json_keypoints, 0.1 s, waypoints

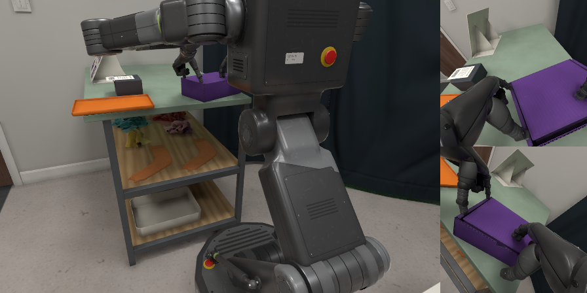R 466 -48 905, 9 13 -99, 91 39 14, 75, tips 15 1 124, 24 92 125, 6 91 125, -10 40 66, -21 39 60. L 485 122 911, 16 -35 -92, -92 -39 -1, 68, tips 15 11 122, 16 -100 125, 6 -44 75, -10 -40 66, -21 -39 59. Base. Camera -611 444 1148, 83 -35 -44, -38 -93 2
{"right": {"points": [455.0, -64.3, 1023.9, 422.9, -66.8, 898.9, 509.6, -30.0, 912.1], "thumb": [15.2, 1.4, 124.3], "index": [23.8, 92.3, 125.2], "middle": [5.9, 90.6, 125.2], "ring": [-9.6, 40.3, 66.3], "little": [-21.3, 39.4, 59.7]}, "left": {"points": [466.3, 164.0, 1021.6, 444.4, 105.0, 910.3, 525.6, 139.6, 911.0], "thumb": [15.5, 11.2, 122.2], "index": [15.5, -100.3, 125.1], "middle": [6.4, -43.6, 74.6], "ring": [-9.7, -39.8, 66.0], "little": [-21.2, -38.5, 58.9]}, "base": [0.0, 0.0, 0.000]}

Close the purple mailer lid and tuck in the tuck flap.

{"right": {"points": [457.6, -64.1, 1019.8, 423.0, -67.2, 895.0, 512.0, -29.4, 907.5], "thumb": [15.3, 1.5, 124.3], "index": [23.7, 92.3, 125.1], "middle": [6.3, 95.0, 126.1], "little": [-20.6, 38.4, 58.9]}, "left": {"points": [466.7, 162.0, 1011.8, 450.6, 106.1, 900.8, 517.6, 134.6, 900.6], "thumb": [14.5, 8.2, 123.1], "index": [14.7, -91.3, 126.8], "middle": [6.4, -43.6, 74.5], "ring": [-9.8, -39.8, 66.0], "little": [-20.8, -38.6, 58.2]}, "base": [0.0, -0.1, 0.001]}
